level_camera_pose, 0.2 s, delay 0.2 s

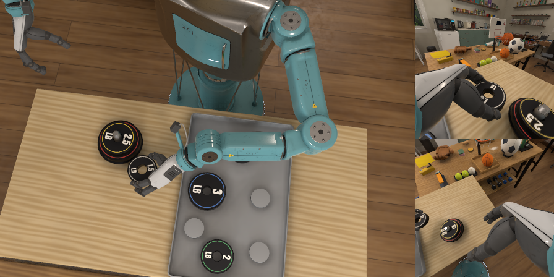R -392 1020 602, 64 74 -19, -73 52 -44, 85, tips 15 -3 124, 21 96 126, 4 97 126. L -162 1188 345, -63 71 33, 46 -1 89, 74, tips 15 -3 125, 20 -92 126, 3 -92 125. Base. Camera 1313, 1 94 35, 100 -1 0
R402755400564574481427552456085t500500500i500500500m500500500 L459797336437571533546499589074t500500500i500500500m500500500 B500500500

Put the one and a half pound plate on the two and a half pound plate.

R402755401564574481427552456084t499500500 L450793346434570527538500593060t504464496i500524499m501513499
